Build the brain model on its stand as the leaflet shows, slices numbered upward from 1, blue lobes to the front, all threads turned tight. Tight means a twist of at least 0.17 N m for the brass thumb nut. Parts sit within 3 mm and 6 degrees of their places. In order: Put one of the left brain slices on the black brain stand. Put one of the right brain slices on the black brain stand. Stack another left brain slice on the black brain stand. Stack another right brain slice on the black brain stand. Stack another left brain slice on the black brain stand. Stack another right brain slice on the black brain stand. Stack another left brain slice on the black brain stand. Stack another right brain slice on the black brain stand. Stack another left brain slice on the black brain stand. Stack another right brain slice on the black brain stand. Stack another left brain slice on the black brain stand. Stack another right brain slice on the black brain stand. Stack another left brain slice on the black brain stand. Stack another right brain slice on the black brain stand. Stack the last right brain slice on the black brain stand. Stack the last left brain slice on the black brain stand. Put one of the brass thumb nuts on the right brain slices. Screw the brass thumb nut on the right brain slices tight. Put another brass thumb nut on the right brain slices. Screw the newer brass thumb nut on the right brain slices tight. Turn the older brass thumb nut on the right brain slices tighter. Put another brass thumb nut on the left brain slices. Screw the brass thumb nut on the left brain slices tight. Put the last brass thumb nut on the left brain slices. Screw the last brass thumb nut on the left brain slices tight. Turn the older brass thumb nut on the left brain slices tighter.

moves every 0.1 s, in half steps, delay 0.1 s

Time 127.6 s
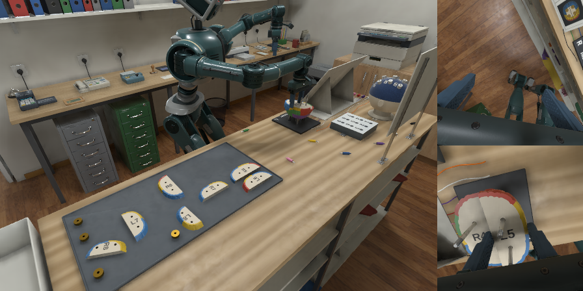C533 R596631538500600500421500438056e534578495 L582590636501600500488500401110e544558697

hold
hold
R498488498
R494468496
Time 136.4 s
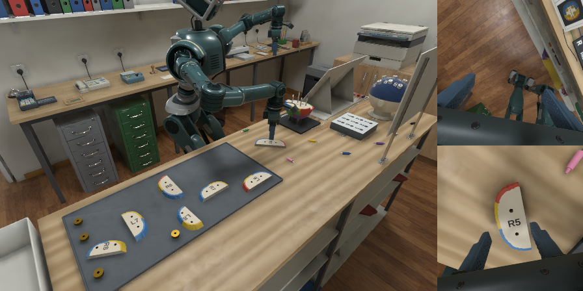C533 R559647493500600500483500401065e494584456 L582590635501600500488500401110e544558697

hold
hold
R500516498
R502532496
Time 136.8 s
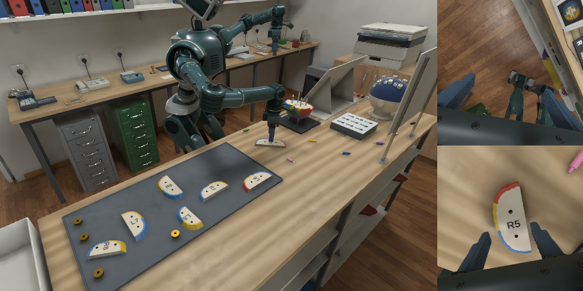C533 R559649493500600500484500401065e494585457 L582590636501600500488500401110e544558697

R502534498
R500528500
hold
R500504500
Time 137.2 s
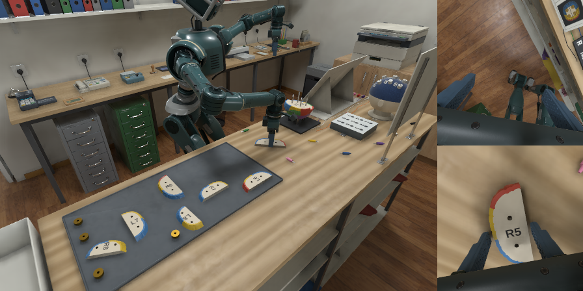C533 R559656493500600500484500401065e495587457 L582590636501600500488500401110e544558697

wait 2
R500500500500500500460
R500500500500500500460
R500500500500502500460
R500500500500502500490
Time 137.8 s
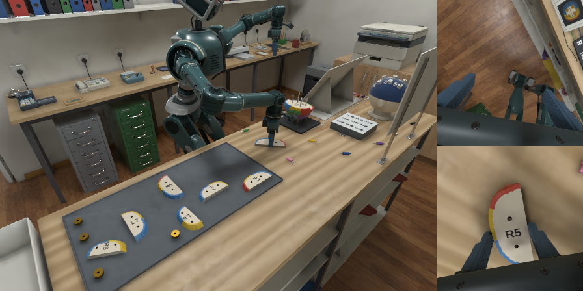C533 R559656493500600500484500401057e495588457 L582590636501600500488500401110e544558697

R500496500500500500490
R500480502500500500490
R504458504500502500500
R514442518500512500500
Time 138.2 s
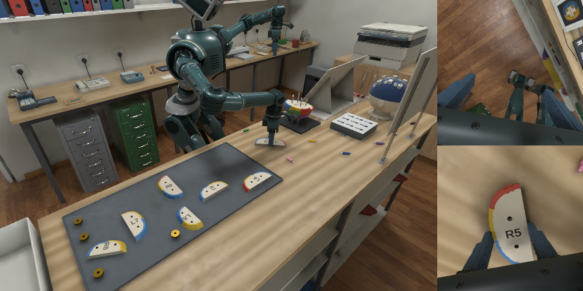C533 R559654493500600500483500401056e494587457 L582590635501600500488500401110e544558697

R527430533500524500500e532472511
R539420547500534500500e549468521
R545414555500540500500e559470530
R548412561500542500500e561468536
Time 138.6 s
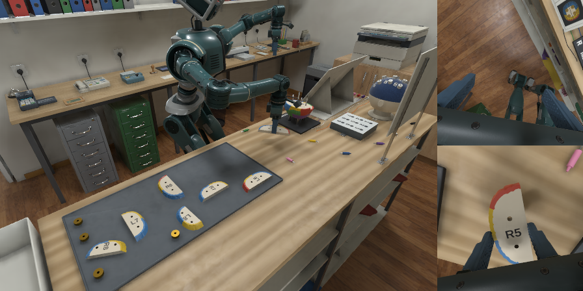C533 R565639500500600500467500406056e501582460 L582590636501600500488500401110e544558697

R550412561500542500500
R554418563500540500500
R558426569500536500500
R566448576500530500500
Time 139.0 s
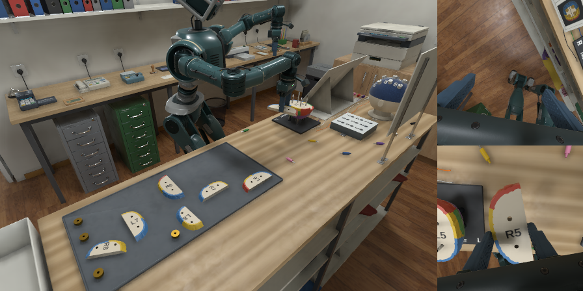C533 R576620513500600500439500421056e516574469 L582590636501600500488500401110e544558697

R574472582500522498500
R578494584500516498500
R578504584500512498500
R568508574498508498500
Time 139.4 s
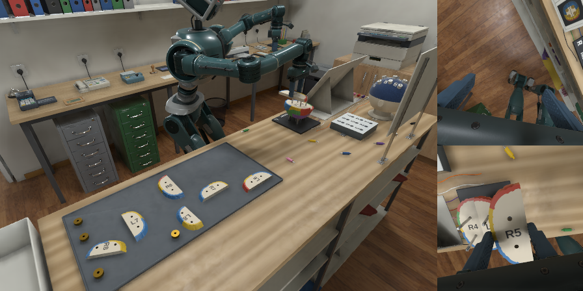C533 R592612531499600500425500434056e531569489 L582590636501600500488500401110e544558697

R560508562498506498500
R547508547500504498500
R533506533500502498500
R516504516
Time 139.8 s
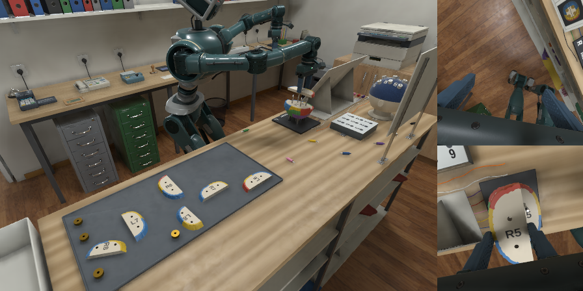C533 R605614546499600500421499438056e539568511 L582590636501600500488500401110e544558697

hold
R502500498
hold
hold
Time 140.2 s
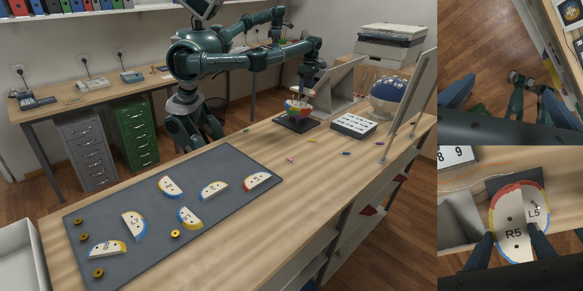C533 R607614547500600500421500439056e540568515 L582590635501600500488500401110e544558697

hold
R500502500
R500504498
R500506498
R500510500
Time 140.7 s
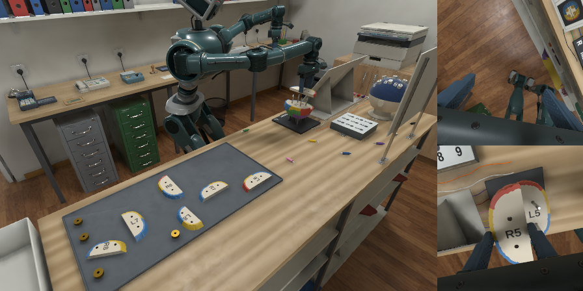C533 R607615547500600500421500439056e540568515 L582590636501600500488500401110e544558697

R500512500
R500510500
R500510500
R500512500
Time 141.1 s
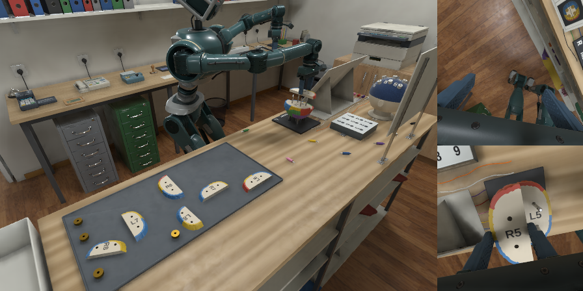C533 R607617547500600500421500439056e540569515 L582590636501600500488500401110e544558697

R500512500
R500510500
hold
hold
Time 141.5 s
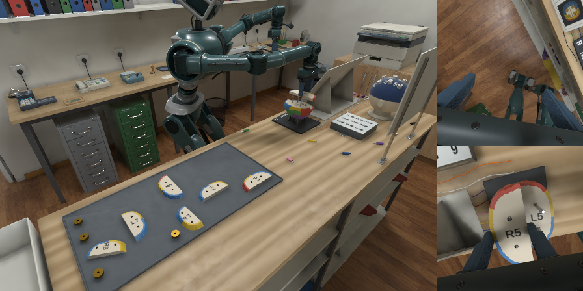C533 R607620547500600500421500439056e540571514 L582590636501600500488500401110e544558697

hold
R500524500
R500546500
R498544500
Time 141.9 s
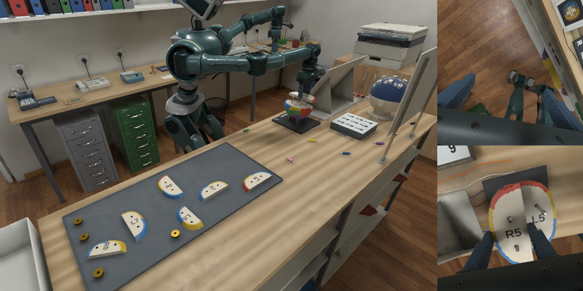C533 R607623547500600500421500439056e540572514 L582590636501600500488500401110e544558697

R500530500
R500516500
hold
hold
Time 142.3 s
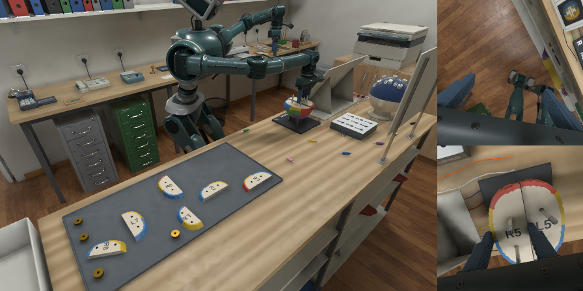C533 R607629547500600500421500439056e540576514 L582590636501600500488500401110e544558697

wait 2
R500498500500500500510
R500500500500500500508
R500500500
hold
R498488498
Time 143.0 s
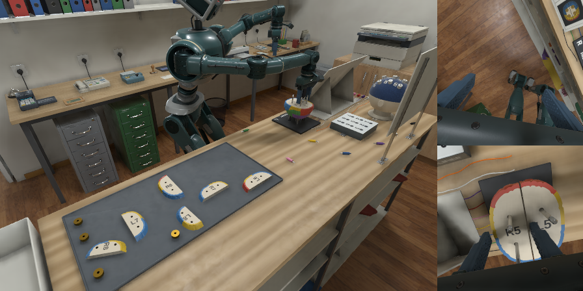C533 R607629547500600500421500439064e540576514 L582590636501600500488500401110e544558697

R494468494
R473464479
R443480457
R420494436502500500500
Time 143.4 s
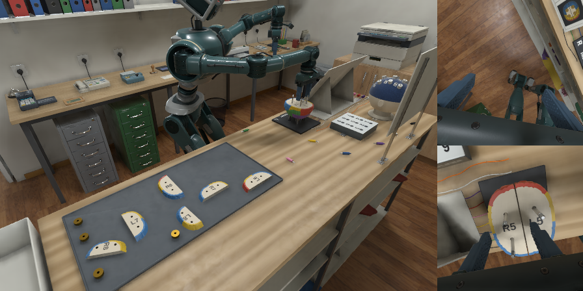C533 R604624545500600499421500439064e539573509 L582590636501600500488500401110e544558697

R404498424
R402502415500506502500
R411508404500520502500
R425516396500534502500
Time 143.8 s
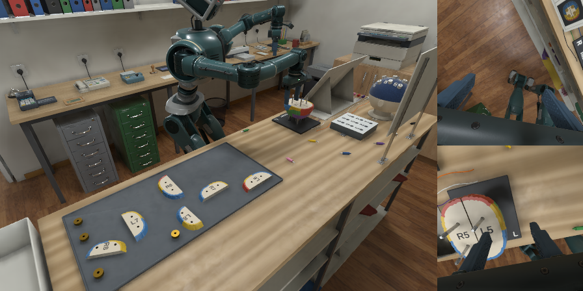C533 R585623529501600500420501440064e527575482 L582590636501600500488500401110e544558697

R437522388500544504500
R443526383500552504500
R443528383500554502500
R443526385500552502500
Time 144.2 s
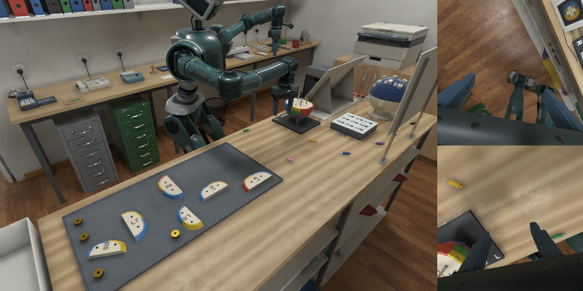C533 R570627505500600500405500469064e508577463 L582590636501600500488500401110e544558697

R445526383500552502500
R447526385500554502500
R445526383500554502500
R445524383500552502500
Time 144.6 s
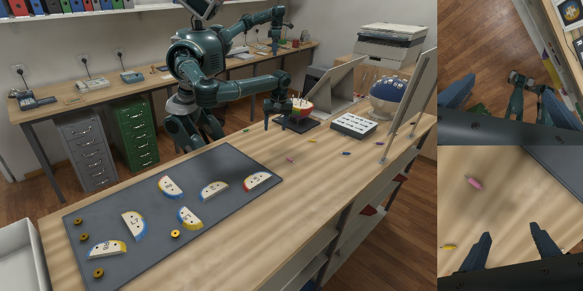C533 R558633479499600500400499509064e488579453 L582590636501600500488500401110e544558697

R445524385500552502500e426490484
R445526385498552502500
R447526385498552502500
R449524389500550500500
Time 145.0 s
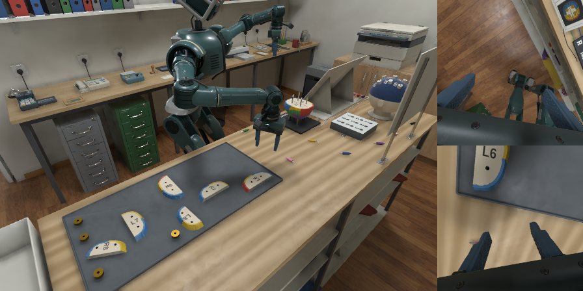C533 R545639454498600501412498548064e471578450 L582590636501600500488500401110e544558697

R453524399500544500500
R462524421500536500500
R475526449500524500500
R485522470498514500500
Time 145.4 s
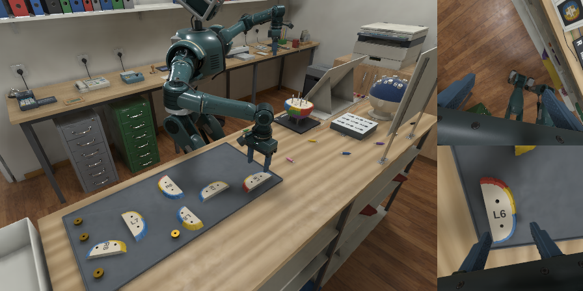C533 R535644432499600502434498575064e464578449 L582590635501600500488500401110e544558697

R494512488
hold
R500500500
hold
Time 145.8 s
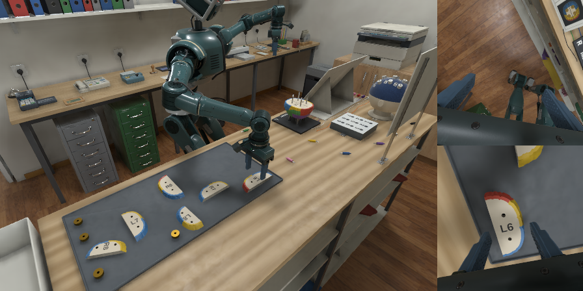C533 R533647428499600502438498579064e463579449 L582590636501600500488500401110e544558697

R502508500
R506524502
R506534502502500502500
R502532500
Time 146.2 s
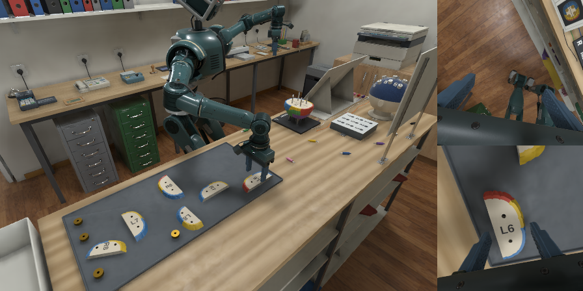C533 R533651428499600502438498579064e464580449 L582590636501600500488500401110e544558697

R500524500
hold
hold
hold
